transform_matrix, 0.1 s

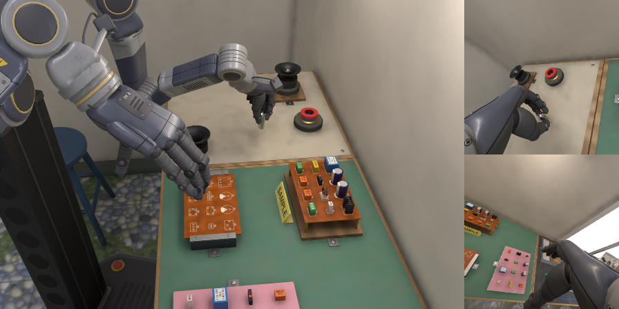R 357 -262 377, 0 0 -100, 100 0 0, 96, tips 15 -12 123, 21 106 124, 4 106 125, -13 107 122, -28 104 102. L 411 301 99, 0 0 -100, -37 -93 0, 10, tips 15 -33 124, 24 -58 125, 5 -59 125, -9 -41 58, -21 -40 52. Base. Camera 555 -681 777, -18 75 -63, 98 21 -2
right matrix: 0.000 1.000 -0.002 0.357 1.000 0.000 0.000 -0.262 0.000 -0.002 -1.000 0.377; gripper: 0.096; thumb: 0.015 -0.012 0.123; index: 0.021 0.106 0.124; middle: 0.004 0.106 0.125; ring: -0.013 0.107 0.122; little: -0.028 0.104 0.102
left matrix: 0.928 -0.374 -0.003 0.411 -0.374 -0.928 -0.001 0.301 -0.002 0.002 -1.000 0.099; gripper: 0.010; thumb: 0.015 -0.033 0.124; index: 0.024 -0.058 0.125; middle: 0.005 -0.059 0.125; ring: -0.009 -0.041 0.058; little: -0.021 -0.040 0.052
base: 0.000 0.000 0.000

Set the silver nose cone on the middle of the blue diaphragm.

right matrix: 0.000 1.000 -0.001 0.357 1.000 0.000 -0.001 -0.262 -0.001 -0.001 -1.000 0.377
left matrix: 0.959 -0.283 -0.004 0.444 -0.283 -0.959 -0.001 0.336 -0.003 0.002 -1.000 0.109; gripper: 0.000; thumb: 0.017 -0.051 0.117; index: 0.022 -0.049 0.121; middle: 0.006 -0.050 0.121; ring: -0.010 -0.042 0.057
